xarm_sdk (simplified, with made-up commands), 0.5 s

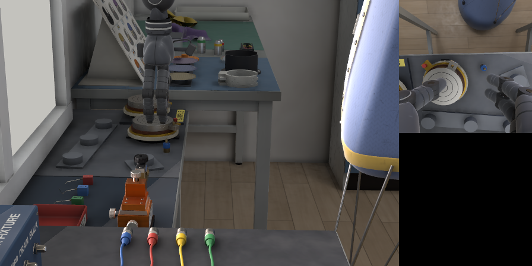R 595 -101 92, 0 -1 -100, -10 100 -1, 75, tips 0 -48 177, 15 50 178, -15 49 178. Camera 200 1361 512, 19 -93 -30, -98 -20 1
arm.set_servo_cartesian([594.5, -101.4, 91.8, -179.6, -0.3, -174.3])
arm.set_gripper_position(421)
arm.move_thumb(0.0, -48.3, 176.8)
arm.move_index(15.2, 49.8, 178.2)
arm.move_middle(-15.2, 49.4, 178.1)

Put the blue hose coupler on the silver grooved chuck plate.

arm.set_servo_cartesian([573.0, -67.3, 85.9, -179.6, -0.3, -159.8])
arm.set_gripper_position(318)
arm.move_thumb(0.0, -36.9, 175.3)
arm.move_index(15.2, 37.1, 177.3)
arm.move_middle(-15.2, 37.4, 177.2)
